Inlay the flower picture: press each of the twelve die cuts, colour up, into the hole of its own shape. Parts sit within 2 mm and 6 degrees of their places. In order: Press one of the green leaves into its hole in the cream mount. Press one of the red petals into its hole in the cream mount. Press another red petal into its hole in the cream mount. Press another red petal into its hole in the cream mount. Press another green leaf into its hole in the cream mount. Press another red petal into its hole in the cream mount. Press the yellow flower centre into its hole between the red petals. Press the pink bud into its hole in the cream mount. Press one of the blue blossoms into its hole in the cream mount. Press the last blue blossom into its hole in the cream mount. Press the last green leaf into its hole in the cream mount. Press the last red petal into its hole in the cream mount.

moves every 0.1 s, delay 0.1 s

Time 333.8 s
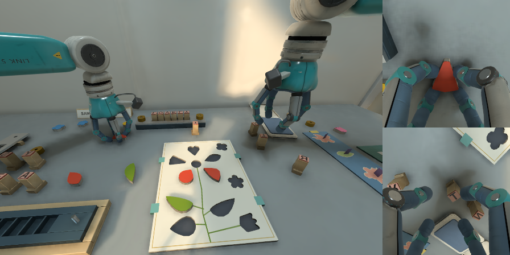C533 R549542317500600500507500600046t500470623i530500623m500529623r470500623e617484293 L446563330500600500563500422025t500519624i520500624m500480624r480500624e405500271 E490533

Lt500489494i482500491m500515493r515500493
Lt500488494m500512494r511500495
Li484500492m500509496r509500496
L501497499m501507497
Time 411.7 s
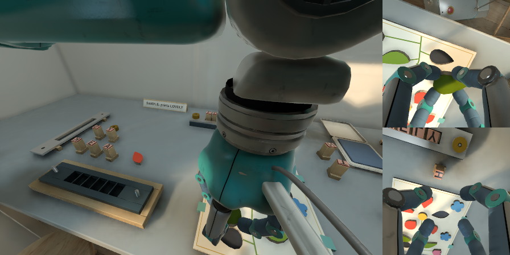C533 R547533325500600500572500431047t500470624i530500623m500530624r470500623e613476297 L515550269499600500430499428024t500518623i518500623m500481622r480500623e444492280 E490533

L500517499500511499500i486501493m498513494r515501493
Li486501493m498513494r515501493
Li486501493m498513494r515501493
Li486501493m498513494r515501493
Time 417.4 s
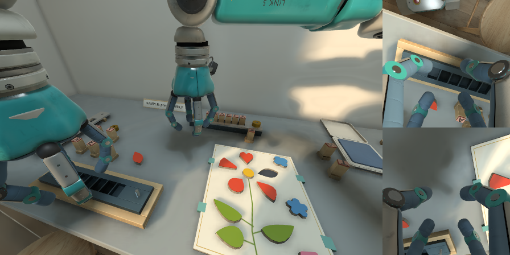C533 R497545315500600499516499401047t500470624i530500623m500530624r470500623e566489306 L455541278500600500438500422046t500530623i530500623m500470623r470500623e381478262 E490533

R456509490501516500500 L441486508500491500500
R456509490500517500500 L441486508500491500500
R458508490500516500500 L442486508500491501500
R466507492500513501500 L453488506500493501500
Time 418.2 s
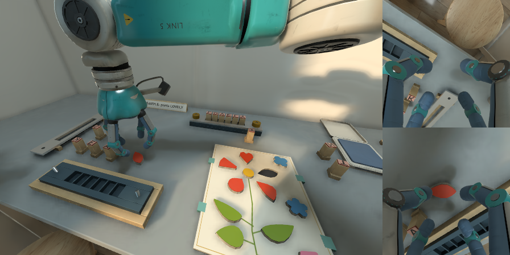C533 R469551309500600499480499402047t500470624i530500623m500530624r470500623e540492299 L417533283501600500455500411046t500530623i530500623m500470623r470500623e363467236 E490533

hold
R501499500t500505500i495500500m500495500r505500500
R500505500t500506500m500494500
R499511501t500506500i494500500m500494500r505500500
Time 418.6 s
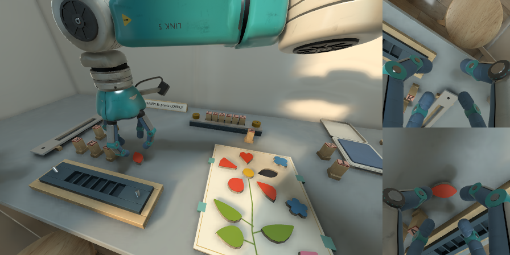C533 R469552309500600500480500402042t500472624i528500623m500528624r472500623e540493299 L417533283500600500455500411046t500530623i530500623m500470623r470500623e363467236 E490533

R499518501t500506500i494500500m500494500r506500500
R499522500t500506500i494500500m500494500r505500500
R500520499t500506500i494500500m500494500r506500500
R500514499t500506500i494500500m500494500r506500500
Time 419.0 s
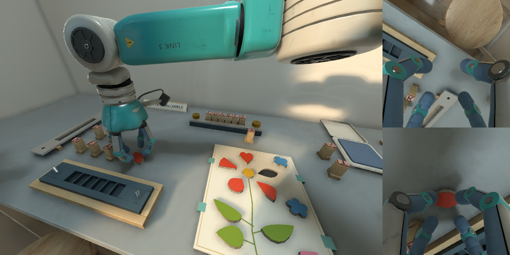C533 R468560309500600500480500402028t500480624i521500623m500521624r478500623e539497297 L417533283500600500455500411046t500530623i530500623m500470623r470500623e363467236 E490533

R500507500t500506500i494500500m500493500r506500500
Rt500502499i498500499m500497499r502500499
Rt500506497i492500496m500491495r508500496
Rt500510494i487500493m500485492r513500493
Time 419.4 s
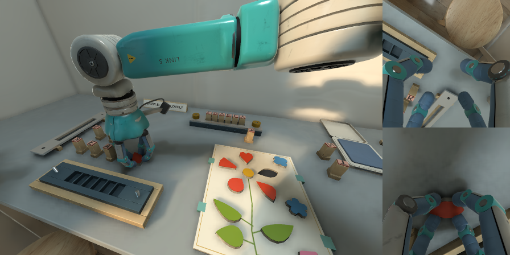C533 R468563309500600500480500402023t500482624i519500624m500519625r481500624e538498297 L417533283500600500455500411046t500530623i530500623m500470623r470500623e363467236 E490533

Rt500512494i484500492m500482491r516500492
hold
hold
R506487498m500483492
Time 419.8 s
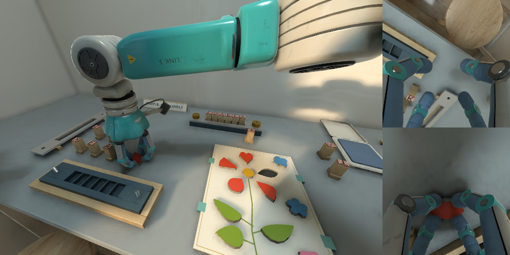C533 R468563309500600500480500402022t500483623i518500623m500518624r482500623e538498296 L417533283500600500455500411046t500530623i530500623m500470623r470500623e363467236 E490533

R515475497
R535475495500494500500
R553484492500486500500
R561493491500480500500t500503499m500494497r505500498
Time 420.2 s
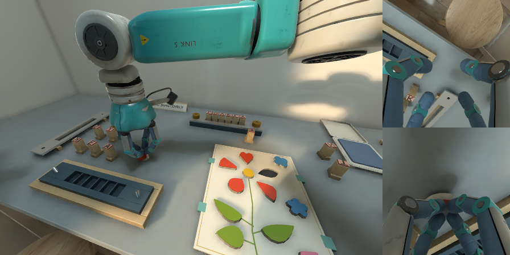C533 R479555308500600500487500401001t500492619i507500618m500507619r492500618e554495303 L417533283500600500455500411046t500530623i530500623m500470623r470500623e363467236 E490533

R560497491499477500500t500496504i506500505m500505505r494500505
R538498493499484499500t500498504i504500505m500503505r496500505
Rt500500503i502500504m500501503r498500504
R500499498500499500500t500503501i497500501m500496501r502500501
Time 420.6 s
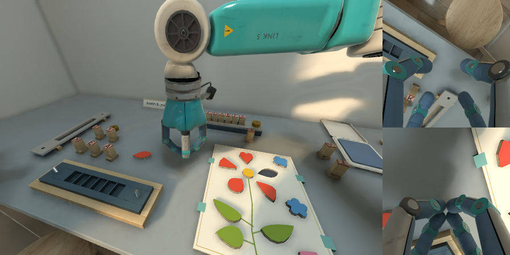C533 R499554305500600500512500401007t500490623i511500623m500510623r488500623e570494306 L417533283500600500455500411046t500530623i530500623m500470623r470500623e362467236 E490533

Rt500505500i495500500m500495500r505500500
Rt500505500i494500500m500494500r505500500
R499499499500501500500t500494500i505500500m500507500r495500500
R494499500500504500500t500485500i514500499m500516499r486500499
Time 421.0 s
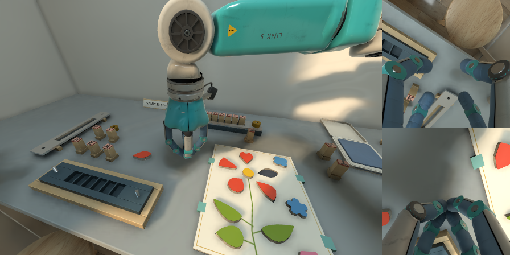C533 R499554305500600500512500401001t500493624i509500624m500507625r491500624e571494305 L417533283500600500455500411046t500530623i530500623m500470623r470500623e363467236 E490533

R490498502500507500500t500482499i518500499m500520499r482500499
R485498504500510500500t500485500
R483499504500513500500t500492499i509500500
R482499504500514500500
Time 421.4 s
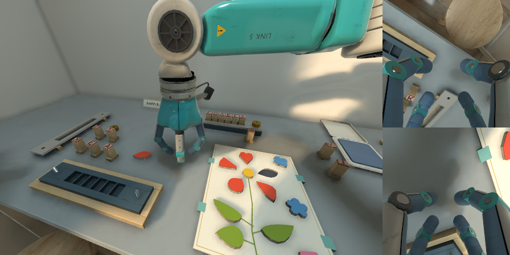C533 R494554306500600500500500400038t500474624i525500623m500525623r475500623e565495305 L417533283500600500455500411046t500530623i530500623m500470623r470500623e363467236 E490533

R482498504501513500500t500499500
R481498504501513500500
R481499504500513500500
R482499504500513500500
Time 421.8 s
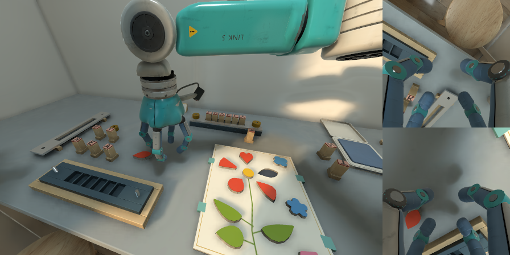C533 R486554308500600500480500402042t500472623i528500623m500528623r472500623e556495304 L417533283500600500455500411046t500530623i530500623m500470623r470500623e363467236 E490533

R483499504500513501500
R482499504500513501500
R482500504501513500500
R482501503501513500500
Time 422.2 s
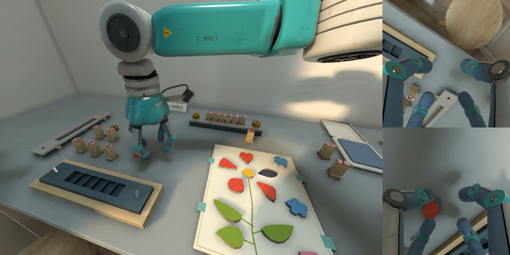C533 R478554310500600500461500408042t500472623i528500623m500528623r472500623e548495301 L417533283500600500455500411046t500530623i530500623m500470623r470500623e363467236 E490533

R484502503500512500500
R488503502500510500500
R493504501500507500500
R497502500
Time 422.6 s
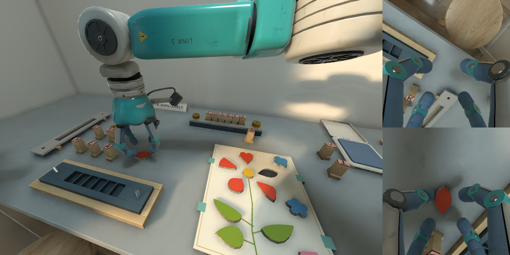C533 R472556312500600500446500416042t500472623i528500623m500528623r472500623e542496299 L417533283500600500455500411046t500530623i530500623m500470623r470500623e363467236 E490533

hold
hold
R500506500
R500514500
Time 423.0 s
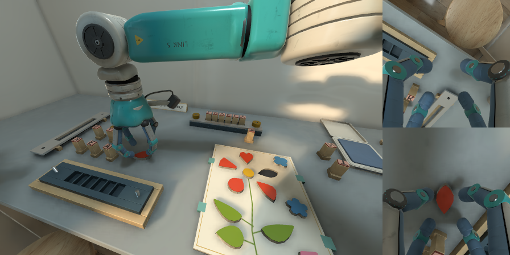C533 R471557312500600500445500417042t500472623i528500623m500528623r472500623e541496298 L417533283500600500455500411046t500530623i530500623m500470623r470500623e363467236 E490533

R500515499
R500512499
R500506500
hold
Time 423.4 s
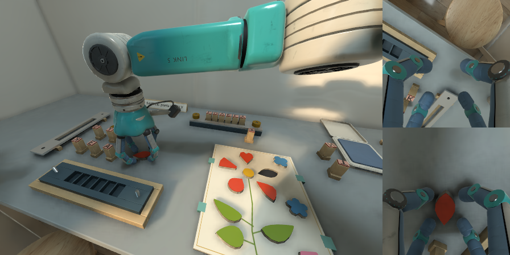C533 R471563312500600500445500417042t500472623i528500623m500528623r472500623e541499297 L417533283500600500455500411046t500530623i530500623m500470623r470500623e363467236 E490533

hold
Rt500505500i496500500m500495500r504500500
R500498500t500506500i495500500r505500500
Rt500506500i495500500m500494500
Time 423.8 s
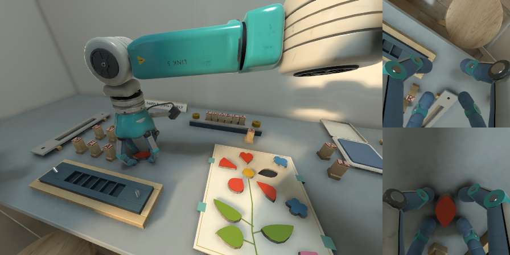C533 R471563312500600500445500416038t500475623i526500623m500526623r474500623e541499297 L417533283500600500455500411046t500530623i530500623m500470623r470500623e363467236 E490533

R500499499t500506500i495500500m500494500r505500500
R500499498t500506500i495500500m500494500r505500500
Rt500506500i495500500m500494500r505500500
Rt500506500i494500500m500494500r505500500
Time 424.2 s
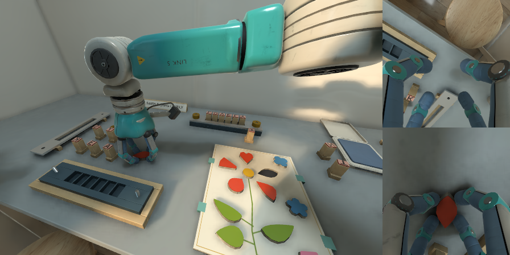C533 R471563312500600500445500417024t500482624i521500623m500520624r479500623e541499297 L417533283500600500455500411046t500530623i530500623m500470623r470500623e363467236 E490533

Rt500503499i496500499m500496498r503500499
Rt500506496i491500495m500490495r509500496
Rt500510494i486500492m500485492r514500493
Rt500511494i485500492m500484492r515500493
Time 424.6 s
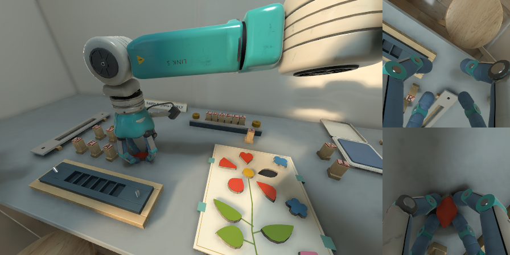C533 R471563312500600500445500417022t500483623i519500623m500518623r481500623e541499297 L417533283500600500455500411046t500530623i530500623m500470623r470500623e363467236 E490533

hold
Rr514500493
Ri487500494
R501496499
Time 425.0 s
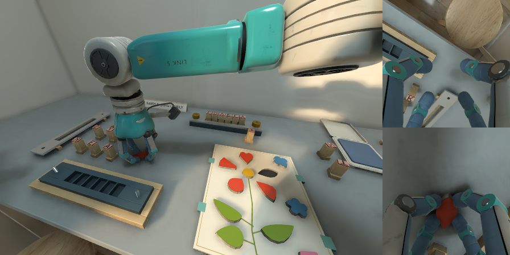C533 R471564312500600500445500417021t500484623i518500623m500518623r481500623e541499297 L417533283500600500455500411046t500530623i530500623m500470623r470500623e363467236 E490533

R506485498
R514475497
R533477494500501501500
R551485491
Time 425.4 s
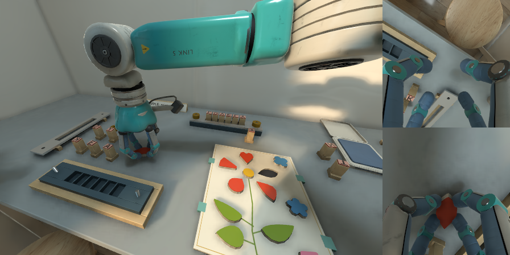C533 R476557311500600500445500416021t500484623i518500623m500518623r481500623e550497301 L417533283500600500455500411046t500530623i530500623m500470623r470500623e363467236 E490533

R561492489500501500500
R562497488
R561499487
R561499488
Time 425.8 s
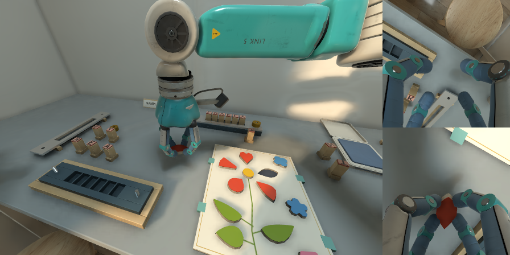C533 R501554306499600500444500417021t500484623i518500623m500518623r481500623e577498304 L417533283500600500455500411046t500530623i530500623m500470623r470500623e363467236 E490533

R561499488500501500500
R561500488
R560501488
R557503488
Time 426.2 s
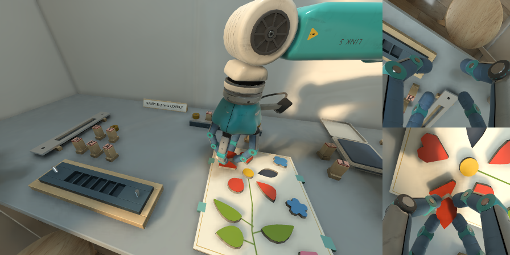C533 R528554301499600501443500418021t500484623i518500623m500518623r481500623e604496298 L417533283500600500455500411046t500530623i530500623m500470623r470500623e363467236 E490533

R545507491
R530510494500501499500
R514507497
R504502499
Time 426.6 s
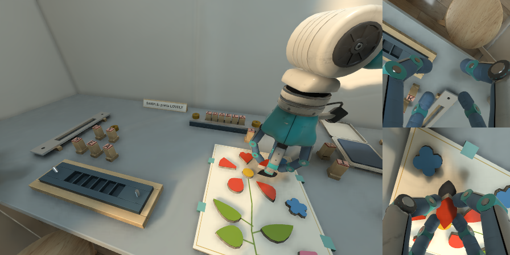C533 R546558298500600501442500418021t500484623i518500623m500518623r481500623e617494290 L417533283500600500455500411046t500530623i530500623m500470623r470500623e363467236 E490533

hold
R500499499
hold
R499502500500499500500
R498505501
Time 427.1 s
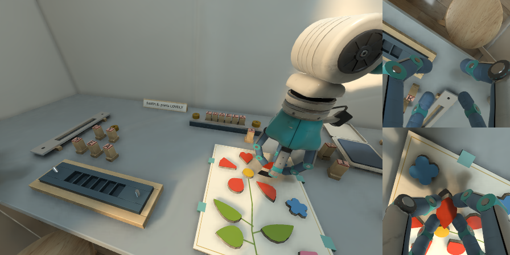C533 R546558298500600501442500418021t500484623i518500623m500518623r481500623e617494290 L417533283500600500455500411046t500530623i530500623m500470623r470500623e363467236 E490533

R499506501
R499506500
R499504499
R500502499
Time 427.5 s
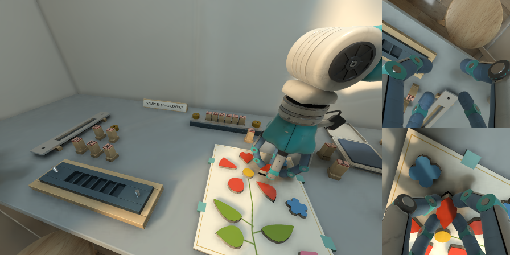C533 R545562298500600500443500418021t500484623i518500623m500518623r481500623e616496290 L417533283500600500455500411046t500530623i530500623m500470623r470500623e363467236 E490533

R500501500
hold
hold
R501499500t500505498i493500498m500492497r507500497
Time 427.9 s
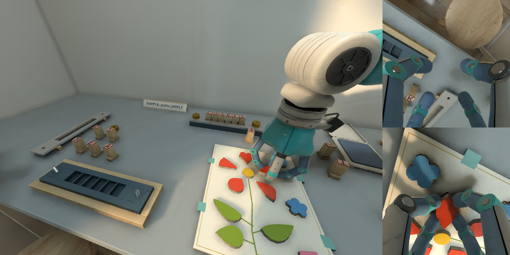C533 R545562298500600500443500418021t500484623i518500623m500518623r481500623e616496290 L417533283500600500455500411046t500530623i530500623m500470623r470500623e363467236 E490533

R501499500500500500500t500501500i499500500m500500501r501500500
R500499500t500499500i501500500m500501500r499500500
Rt500497500i503500500m500503500r498500500
R500499499t500496499i504500499m500504499r497500499
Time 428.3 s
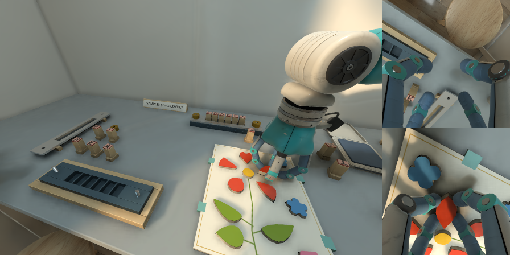C533 R545562299500600500443500418024t500481624i520500623m500519623r479500623e616496290 L417533283500600500455500411046t500530623i530500623m500470623r470500623e363467236 E490533

R500497499m500504500r497500500
R500491499t500497500i502500500
R500486499r499500500
R500490499
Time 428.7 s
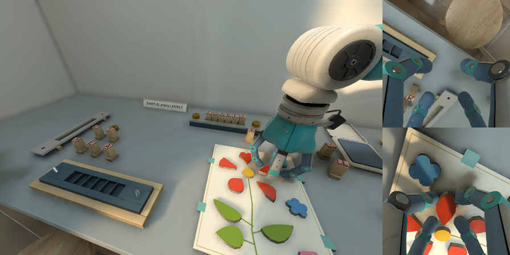C533 R545559298500600500443500418032t500478623i523500623m500523623r477500623e616495291 L417533283500600500455500411046t500530623i530500623m500470623r470500623e363467236 E490533

Rt500499500
R501498500
hold
Rt500504500i497500500m500496500r503500500
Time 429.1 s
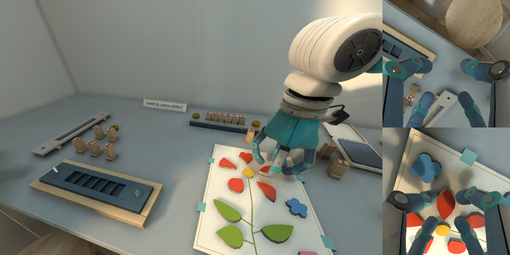C533 R545558299500600500443500418033t500477623i523500623m500523623r477500623e616494291 L417533283500600500455500411046t500530623i530500623m500470623r470500623e363467236 E490533

R498499499t500512500i489500500m500488500r511500500
R497498498t500512500i489500500m500488500
Rt500506500i489500500m500494500r511500500
Rt500504500i495500500m500495500r505500500
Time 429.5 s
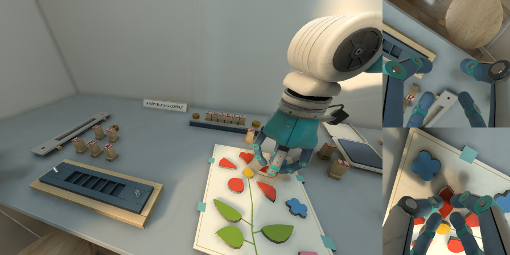C533 R545558298500600500443500418013t500488623i515500623m500514624r485500623e616495291 L417533283500600500455500411046t500530623i530500623m500470623r470500623e363467236 E490533

Rt500502499i498500499m500497499r502500499
Rt500506497i494500496m500491496r506500496
R500501499t500502499i496500499m500496498r504500499
R500504499t500505498i492500497m500493496r508500497
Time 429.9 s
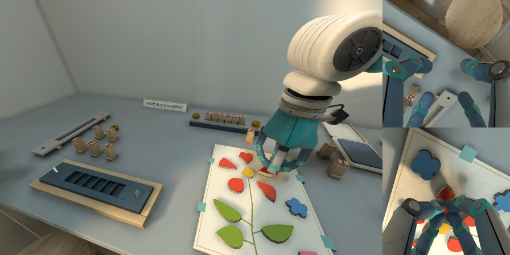C533 R545558298500600500443500418003t500492622i509500621m500508622r491500621e616495291 L417533283500600500455500411046t500530623i530500623m500470623r470500623e363467236 E490533

R500507499t500507496i488500494m500489494r512500494
R500509500t500505497i491500495m500492495r508500495
R500508500t500497502i503500502m500503502r497500502
R501507499t500497502i503500502r497500502
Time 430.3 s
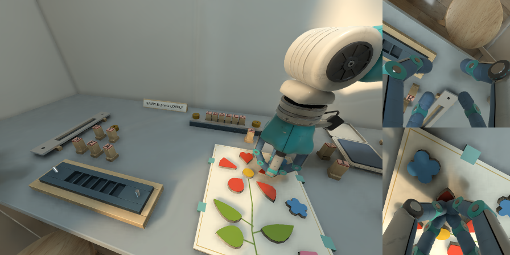C533 R544561298500600500443500418000t500493621i507500621m500507621r493500621e615497291 L417533283500600500455500411046t500530623i530500623m500470623r470500623e363467236 E490533

R501507499i502500501m500502501r498500501
Rt500501499i496500498m500496498r504500498
Rt500505497i491500495m500491495r509500495
Rt500506497i489500494m500489494r511500494
R501505499
R501498499t500497500i499500498m500499498r501500498
R500489499499499500500t500481502i517500502m500517502r483500502
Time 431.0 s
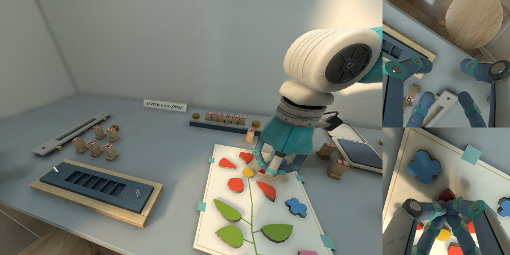C533 R544561298500600501443500418000t500493621i507500621m500506621r493500621e615497291 L417533283500600500455500411046t500530623i530500623m500470623r470500623e363467236 E490533

R495477501500492500500t500474502i529500502m500529502r471500502
R489470502500483500500t500475501i528500502m500528502r472500502
R484470503500476500500t500485500m500519501e486481515
R481471505500470500500t500493500
